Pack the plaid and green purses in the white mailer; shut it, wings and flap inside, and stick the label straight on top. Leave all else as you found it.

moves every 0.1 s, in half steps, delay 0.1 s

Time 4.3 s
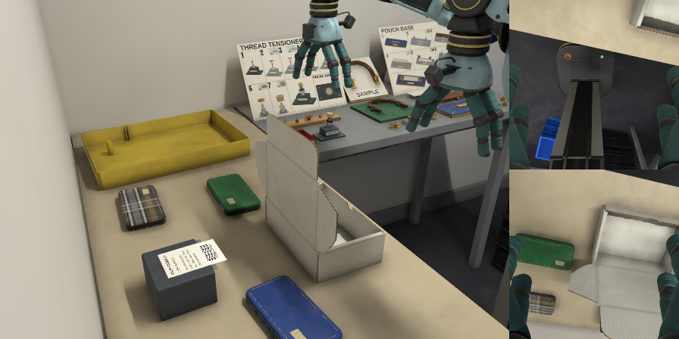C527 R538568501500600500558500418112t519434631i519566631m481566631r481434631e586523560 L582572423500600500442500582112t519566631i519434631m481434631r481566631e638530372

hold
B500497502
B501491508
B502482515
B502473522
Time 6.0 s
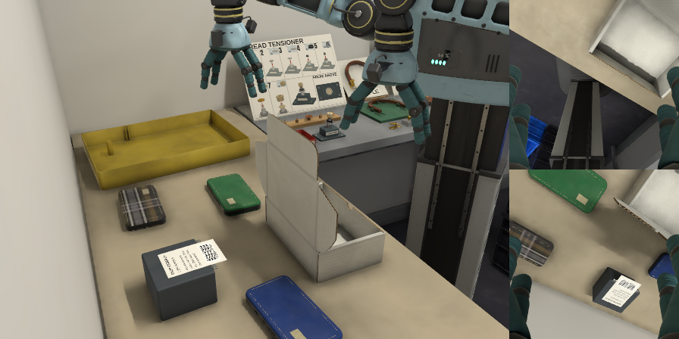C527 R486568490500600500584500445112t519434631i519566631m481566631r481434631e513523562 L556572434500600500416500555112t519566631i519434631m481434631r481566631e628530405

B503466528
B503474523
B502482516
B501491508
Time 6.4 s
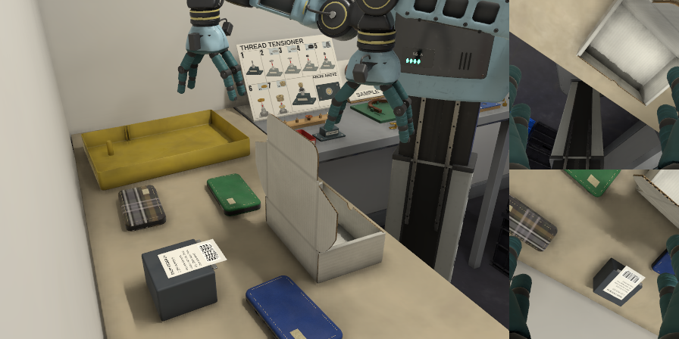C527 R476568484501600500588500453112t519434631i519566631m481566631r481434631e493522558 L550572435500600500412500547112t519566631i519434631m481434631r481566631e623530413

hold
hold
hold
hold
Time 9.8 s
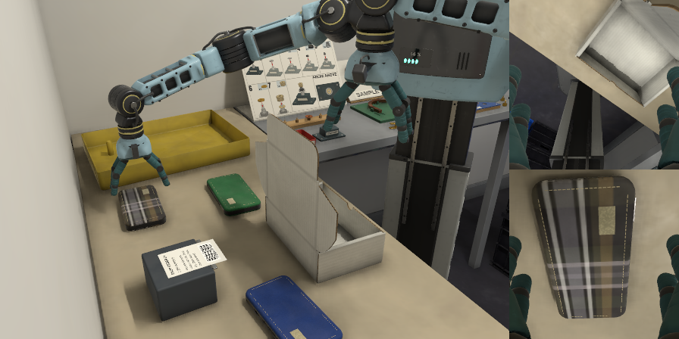C527 R424635505500600500594500533112t519434631i519566631m481566631r481434631e488561544 L550572434500600500412500547112t519566631i519434631m481434631r481566631e623530414

hold
R504496501
hold
hold
R504502480500496500500
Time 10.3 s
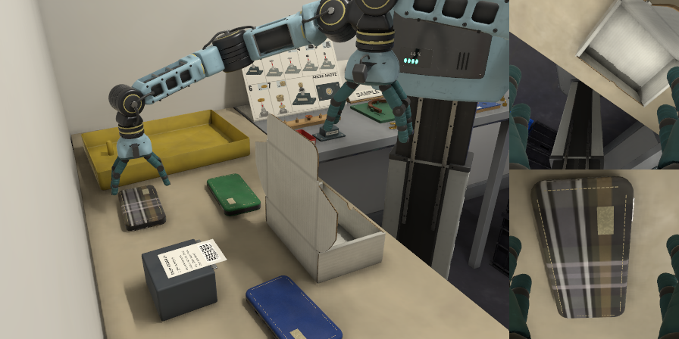C527 R425635505500600500595500533112t519434631i519566631m481566631r481434631e488560544 L550572434500600500412500547112t519566631i519434631m481434631r481566631e623530414

R505510460500492500500
R506528455500492500500
R505544463500494500500
R504556480
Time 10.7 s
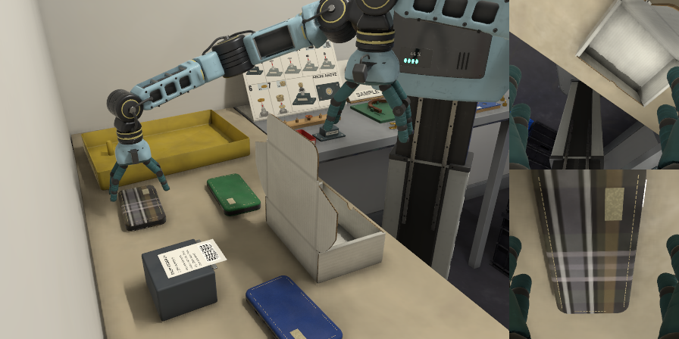C527 R425637499500600500593500536112t519434631i519566631m481566631r481434631e488563540 L550572434500600500412500547112t519566631i519434631m481434631r481566631e623530414

R505558491
R506544499
hold
hold
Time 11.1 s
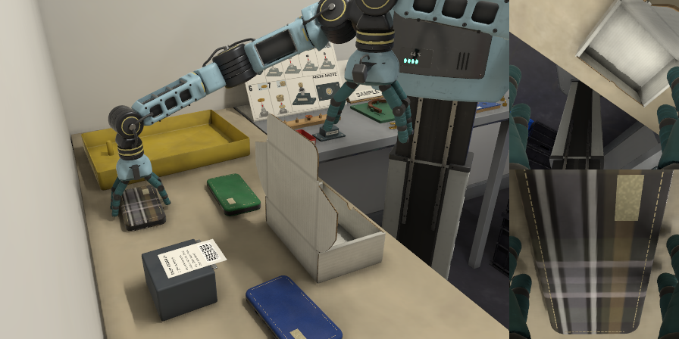C527 R425646497501600500593499537112t519434631i519566631m481566631r481434631e489568533 L550572435500600500412500547112t519566631i519434631m481434631r481566631e623530414

hold
hold
Rt500506500i500494500m500494500r500506500
Rt500512500i500488500m500488500r500512500
Rt500512500
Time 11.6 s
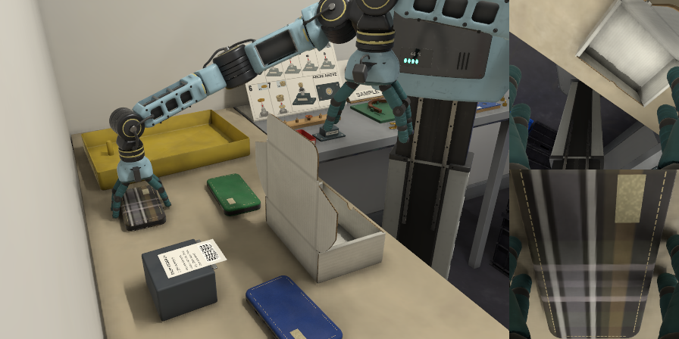C527 R425647497500600500593500537109t519437631i519563631m481563631r481437631e489568533 L550572434500600500412500547112t519566631i519434631m481434631r481566631e623530414

Rt500502501i500497501m500497501r500503501
Rt500509501i500484502m500484502r500516502
Rt500520502i500468502m500468502r500531502
R503494503t500527500i500458498m500458498r500541498
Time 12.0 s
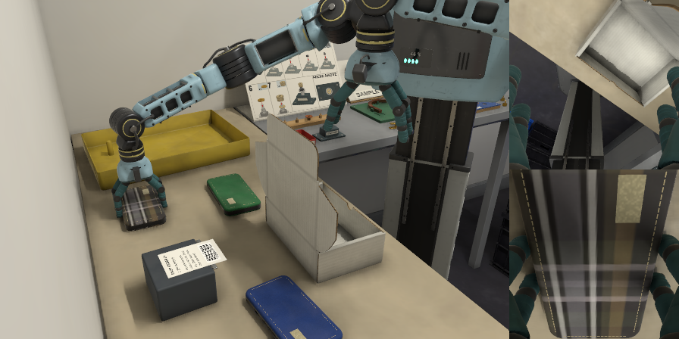C527 R425647498500600500593500537094t519445632i519556632m481555632r481445632e489568533 L550572435500600500412500547112t519566631i519434631m481434631r481566631e623530414

R502480501
R502458501r500540498
R502422501
R506392499500498500500
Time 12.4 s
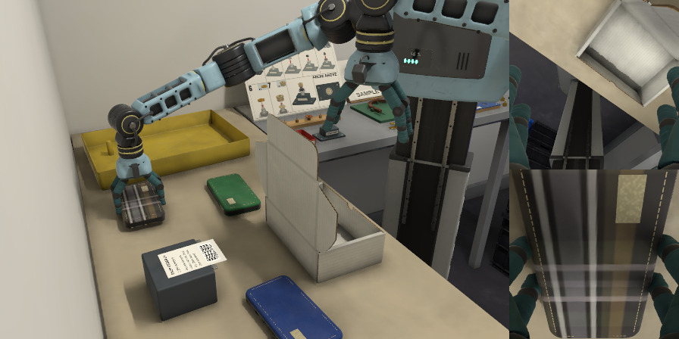C527 R424643497500600500593500537092t519447632i519555632m481554632r481446632e489567534 L550572434500600500412500547112t519566631i519434631m481434631r481566631e623530414

R519380490500494500500
R537386474498488499500
R563416448498478499500
R585446428498470499500
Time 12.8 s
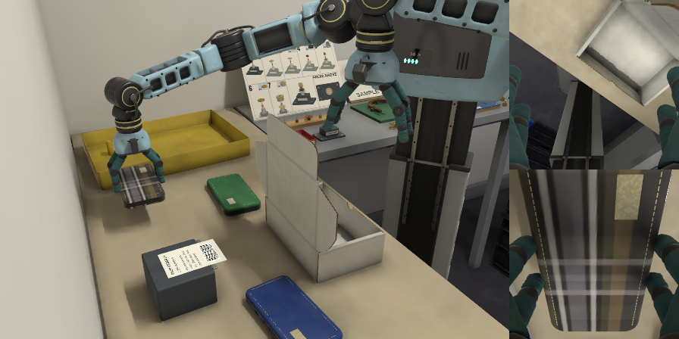C527 R427626495499600500592501540091t519447632i519555632m481554632r481446632e487560542 L550572435500600500412500547112t519566631i519434631m481434631r481566631e623530414

R601470415500464500500
R606480409500460500500
R610484407500460497500
R606484409500462497500t500524501i500461498m500461498r500538498
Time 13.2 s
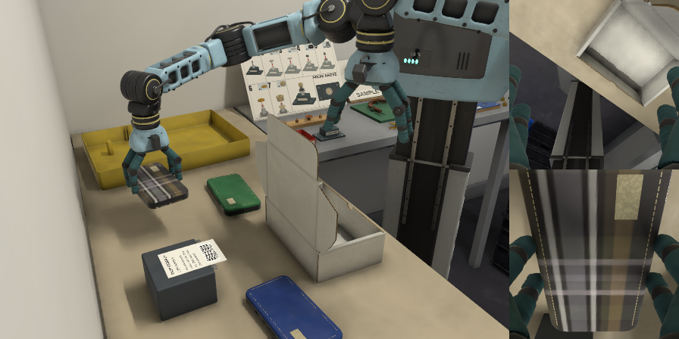C527 R444620480499600500580501560091t519447632i519555632m481554632r481447632e487558543 L550572434500600500412500547112t519566631i519434631m481434631r481566631e623530414

R578488434500472497500
R545492462498484499500
hold
hold
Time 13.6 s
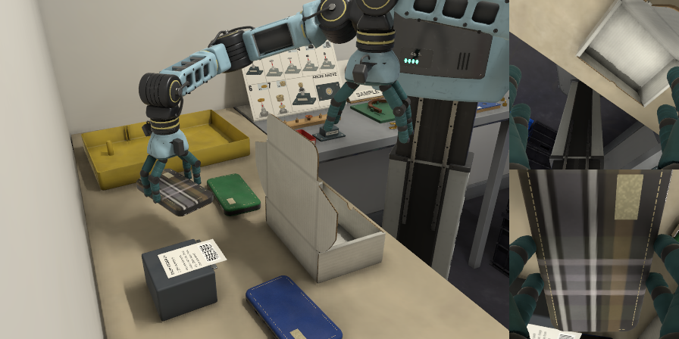C527 R453619471500600500573500569091t519447632i519555632m481554632r481447632e487560540 L550572434500600500412500547112t519566631i519434631m481434631r481566631e623530414

hold
hold
B499502496
B495509486
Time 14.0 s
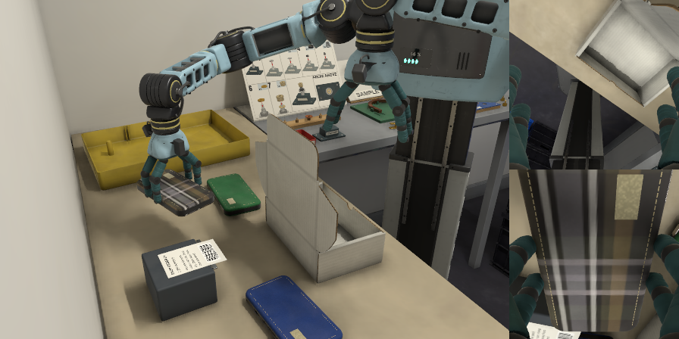C527 R453619472500600500573500569091t519447632i519555632m481554632r481447632e488560541 L550572435500600500412500547112t519566631i519434631m481434631r481566631e623530414

B490518471
B485527456
B481535443
B478541434
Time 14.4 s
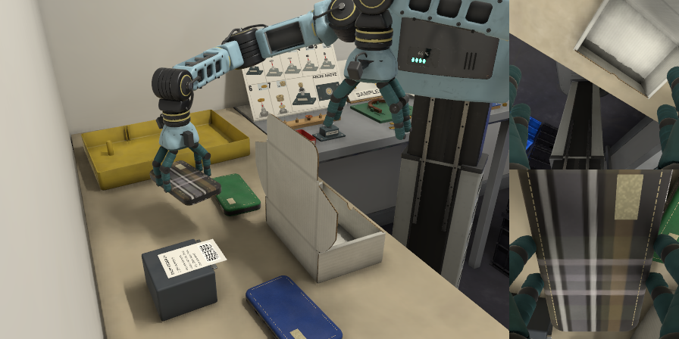C527 R459620487500600500579500561091t519447632i519555632m481554632r481447632e497560550 L551572441500600500417500556112t519566631i519434631m481434631r481566631e623530413

B477544429
B477545427
B478544429
B479541434
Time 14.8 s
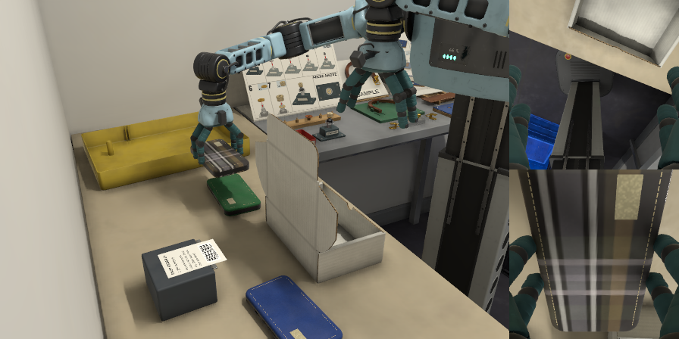C527 R480619522500600500591500541091t519447632i519555632m481554632r481447632e535560576 L560572456500600500432500573112t519566631i519434631m481434631r481566631e622530412

B481535443
B485528455
R502498501 B490519470
B495509486
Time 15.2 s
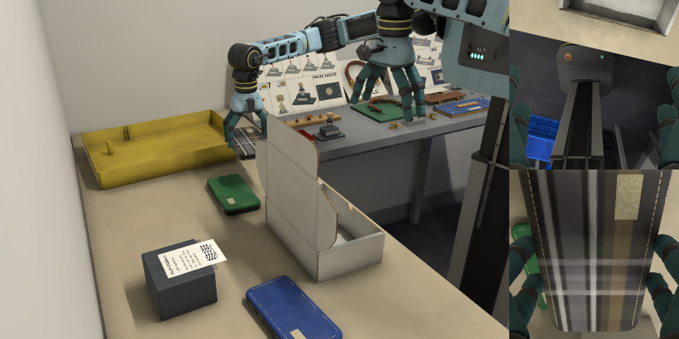C527 R497619539500600500596500528091t519447632i519555632m481554632r481447632e558560585 L566572463500600500443500582112t519566631i519434631m481434631r481566631e621530412

hold
hold
hold
hold
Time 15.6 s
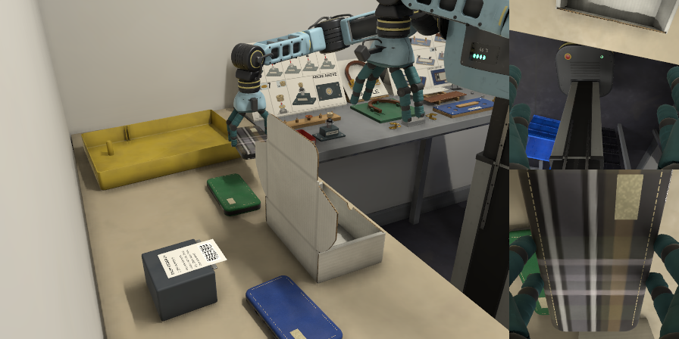C527 R496620540500600500596500528091t519447632i519555632m481554632r481447632e559560586 L565572463501600500443500582112t519566631i519434631m481434631r481566631e621530412

hold
hold
hold
hold
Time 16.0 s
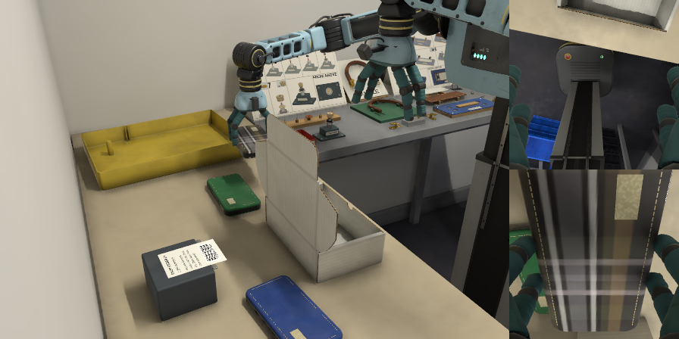C527 R497619540500600500596500528091t519447632i519555632m481554632r481447632e559560586 L566572463500600500443500582112t519566631i519434631m481434631r481566631e621530411

hold
hold
hold
hold
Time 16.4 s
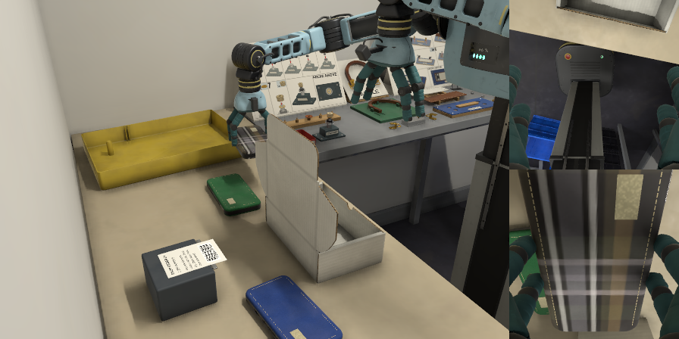C527 R497619540500600500596500528091t519447632i519555632m481554632r481447632e559560586 L566572463500600500443500582112t519566631i519434631m481434631r481566631e621530411

hold
R532500464500498500500 L505510468500472500500
R564502429500496500500 L507520438500442500500
R591502399500494500500 L510528410500420500500
